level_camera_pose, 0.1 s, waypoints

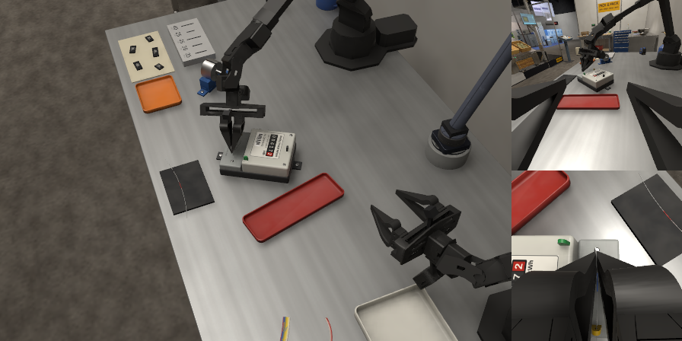R -102 925 859, -6 82 -56, -99 2 14, 0. L 204 798 587, -61 9 79, 79 14 59, 66. Camera 992, -4 76 65, 100 5 0
R474731465494582444401502514000 L551699397439509579579514559066

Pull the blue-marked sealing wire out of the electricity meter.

R472729451492580441401501516001
